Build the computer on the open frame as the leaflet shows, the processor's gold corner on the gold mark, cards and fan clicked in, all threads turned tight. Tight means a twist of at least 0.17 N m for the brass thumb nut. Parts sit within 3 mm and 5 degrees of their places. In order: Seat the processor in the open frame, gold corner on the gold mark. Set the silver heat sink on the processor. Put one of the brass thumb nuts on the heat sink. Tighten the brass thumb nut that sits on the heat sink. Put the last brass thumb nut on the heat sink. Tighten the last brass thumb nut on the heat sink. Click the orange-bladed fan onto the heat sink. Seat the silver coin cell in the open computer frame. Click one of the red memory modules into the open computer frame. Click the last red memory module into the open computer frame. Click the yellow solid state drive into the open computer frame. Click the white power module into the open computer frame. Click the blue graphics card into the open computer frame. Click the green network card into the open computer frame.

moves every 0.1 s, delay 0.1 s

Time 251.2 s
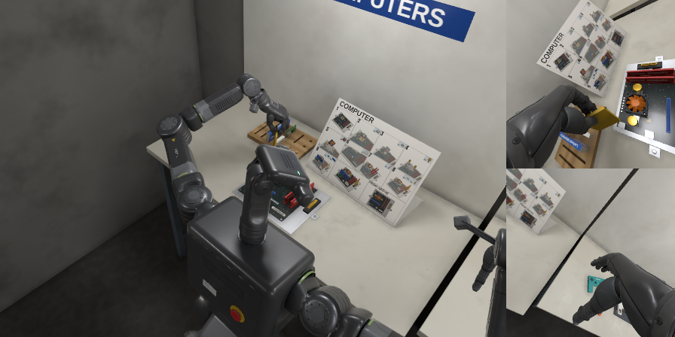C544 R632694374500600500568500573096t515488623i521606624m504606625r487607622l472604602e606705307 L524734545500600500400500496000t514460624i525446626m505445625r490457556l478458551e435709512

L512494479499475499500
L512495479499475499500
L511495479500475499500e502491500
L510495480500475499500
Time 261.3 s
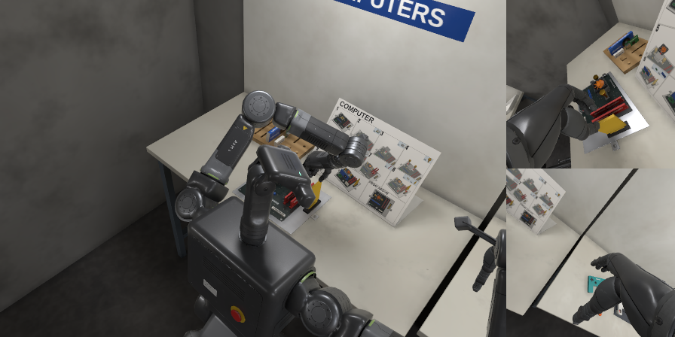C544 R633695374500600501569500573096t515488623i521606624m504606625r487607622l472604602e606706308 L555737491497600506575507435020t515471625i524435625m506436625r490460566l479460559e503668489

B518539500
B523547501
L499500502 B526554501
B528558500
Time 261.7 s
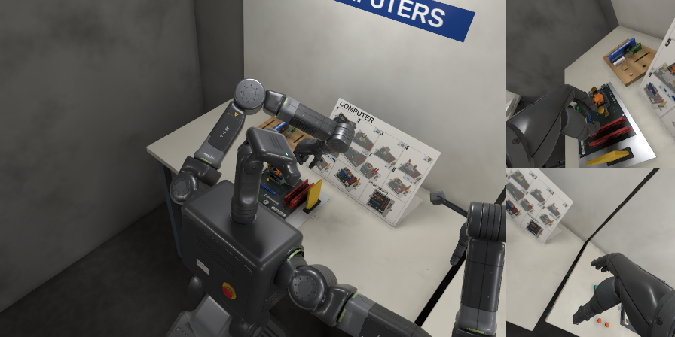C544 R625694393500600500568500573096t515488623i521606624m504606625r487607622l472604602e600705324 L547737510497600506576506435020t515471625i524435625m506436625r490460566l479460559e497668505

B529560500
B528558500
B527555501
B525551500
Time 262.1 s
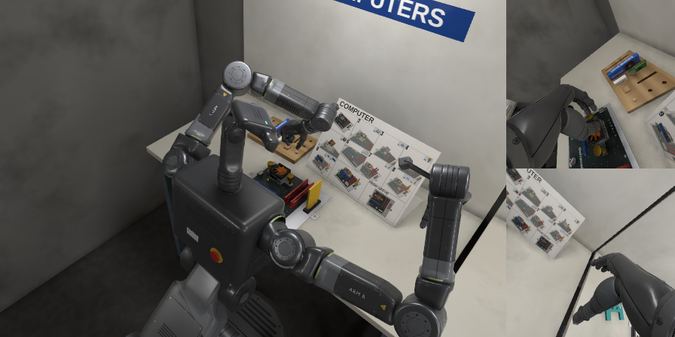C544 R615694419500600500568500573096t515488623i521606624m504606625r487607622l472604602e591705349 L538737535497600506576506435020t515471625i524435625m506436625r490460566l479460559e488668530

B521544500
B516534500
B511523500
B506512500
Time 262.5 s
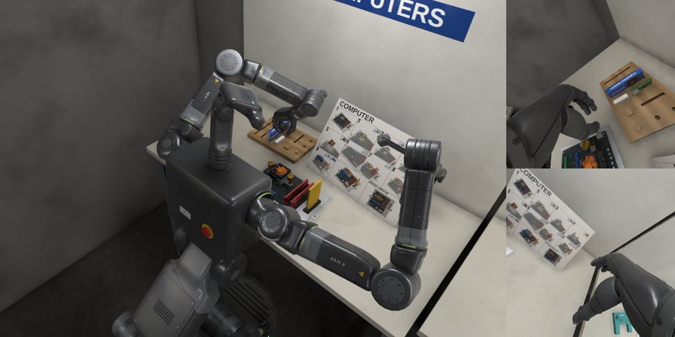C544 R608694437500600500568500573096t515488623i521606624m504606625r487607622l472604602e583706369 L531737553497600505576506435020t515471625i524435625m506436625r490460566l479460559e480668549

hold
hold
hold
hold
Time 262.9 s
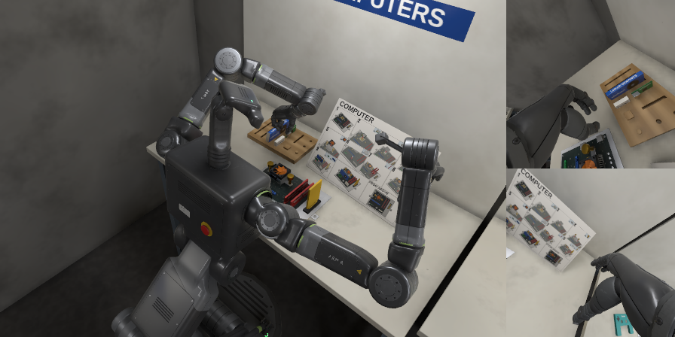C544 R608694437500600500568500573096t515488623i521606624m504606625r487607622l472604602e582706372 L531737554497600506576506435020t515471625i524435625m506436625r490460566l479460559e479668552

hold
hold
hold
hold
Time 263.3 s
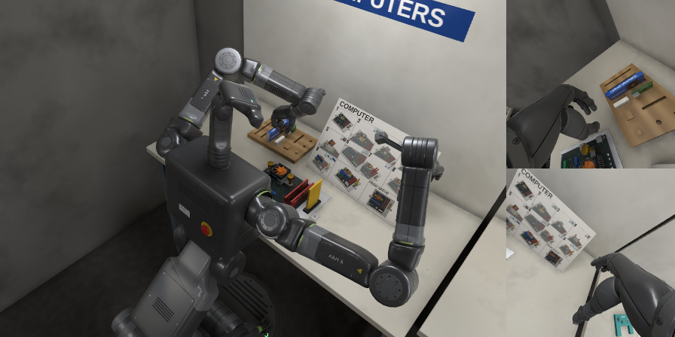C544 R608694438500600500568500573096t515488623i521606624m504606625r487607622l472604602e582705372 L530737555497600506576506435020t515471625i524435625m506436625r490460566l479460559e479668552

L499500502500508499500
L498502506499516499500t500501499i500499500m500499500
L497504509498523499500
L497505510497527499500t500501500
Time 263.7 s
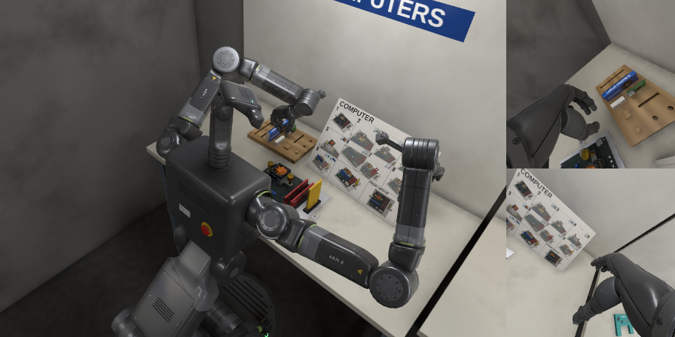C544 R608694438500600500568500573096t515488623i521606624m504606625r487607622l472604602e582706372 L530738556498600505565505424021t515471624i524435625m506435625r490460566l479460559e477668554

L497505509497529498500
L498505508497530498500e476499513
L498505508498530499500
L498504508498529499500
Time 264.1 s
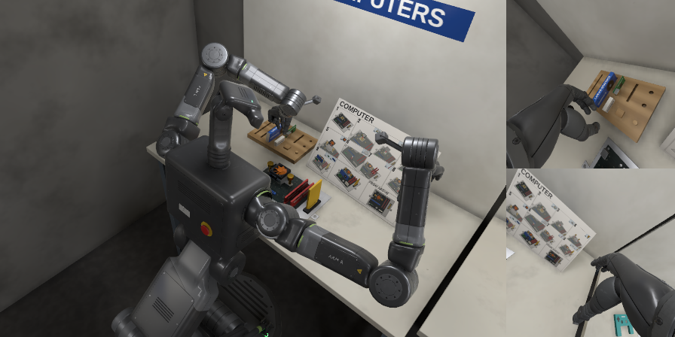C544 R608694438500600500568500573096t515488623i521606624m504606625r487607622l472604602e582706372 L530741560502600501529500404023t515472625i524435625m506435625r490460566l479460559e467668560

L498505507497530500500
L499505507497530500500
L499505508497530500500e473510514
L499505508497529500500e474510512
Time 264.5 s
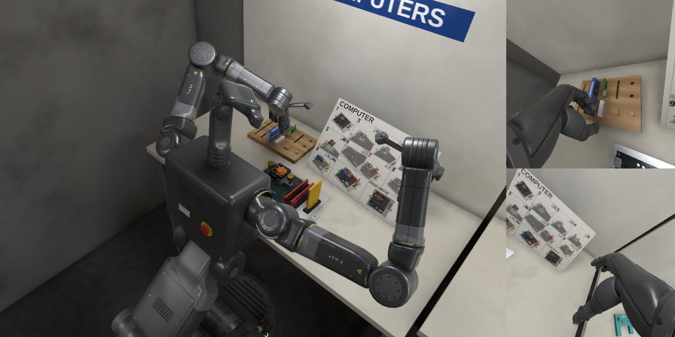C544 R608694438500600500568500573096t515488623i521606624m504606625r487607622l472604602e582706372 L530743562501600497487497401022t515472625i524435625m506435625r490460566l479460559e456671566

L499505507497529501500e474511512
L499504506498529501500
L499504506498530501500
L499505507498530502500
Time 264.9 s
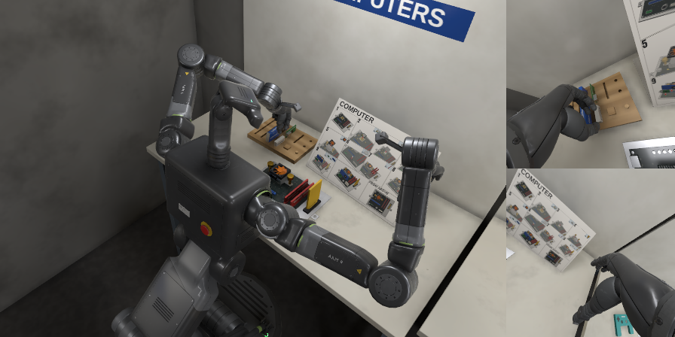C544 R608694438500600500568500573096t515488623i521606624m504606625r487607622l472604602e582705372 L530745565497600493448493415022t515472625i524435625m506435625r490460566l479460559e446675571

L499505507498530502500
L499505507498530502500e483514507
L499505507498530502500e487514506
L499504506499530502500e492513505
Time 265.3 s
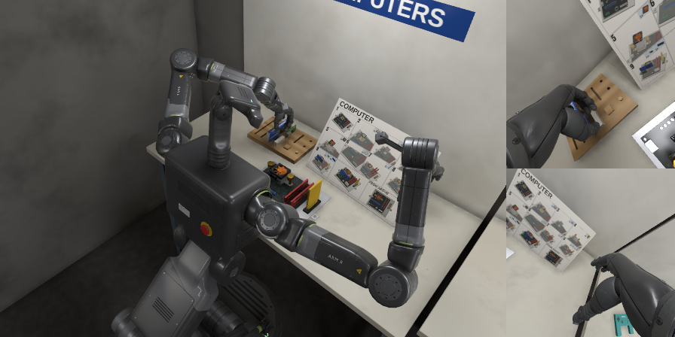C544 R608694438500600500568500573096t515488623i521606624m504606625r487607622l472604602e582706372 L530747568491599493418488445022t515472625i524435625m506435625r490460566l479460559e438682575

L499504506499530502500
L499505506500530503500
R498499501 L499506506500530503500
L499506506500530503500
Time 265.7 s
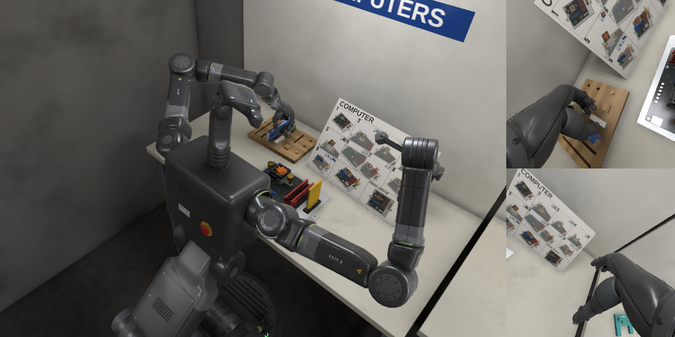C544 R608694438500600500568500573096t515488623i521606624m504606625r487607622l472604602e582706372 L530750570484599497403484483022t515472625i524435625m506435625r490460566l479460559e436688577

L499506506500530502500
L499506506501531502500e510512503
L499507506501531502500e512510502
L499507505501530503500
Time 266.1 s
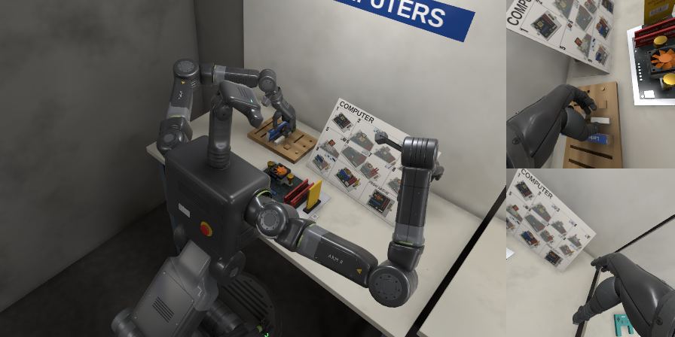C544 R608694438500600500568500573096t515488623i521606624m504606625r487607622l472604602e582706372 L530752573481598505405480525022t515472625i524435625m506435625r490460566l479460559e438694579

L498508504502528502500
L498508504502526502500
L498510503501520501500
L499511502501513501500
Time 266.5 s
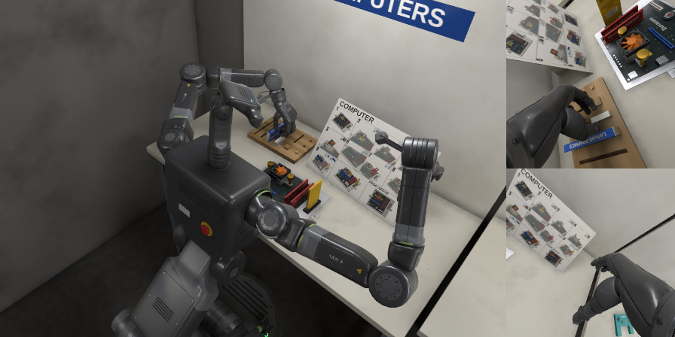C544 R608694438500600500568500573096t515488623i521606624m504606625r487607622l472604602e582706372 L529756575481597514422477558022t515472625i524435625m506435625r490460566l479460559e444698579

L498508501501507500500
hold
L498499500500500500500
hold
hold
